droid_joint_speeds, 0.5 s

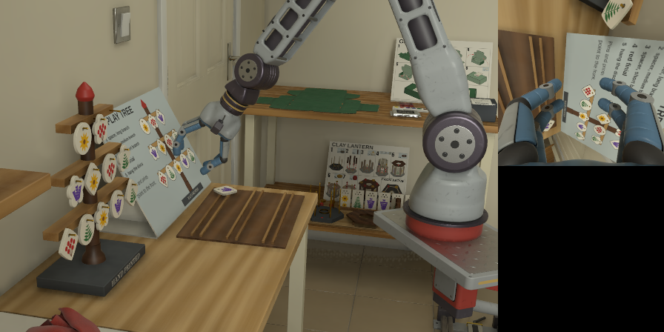R joints 34 18 126 21 0 -30, 760 -316 169, 48 -32 -82, 76 -32 57, 56, tips 18 -36 146, 18 36 146, -18 36 147, -18 -36 147. Torso joints 385. Base. Camera 1152 1109 614, -33 -89 -30, -94 34 2

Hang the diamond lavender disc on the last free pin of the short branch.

[0.43, 0.31, -0.46, -0.47, 0.81, 0.06, 0.55, 0.000, 0.000, 0.000, 0.000, 0.000, 0.000, 0.000, 0.000, 0.000, 0.000, 0.000, 0.000, 0.000, 0.000, 0.000, 0.000]
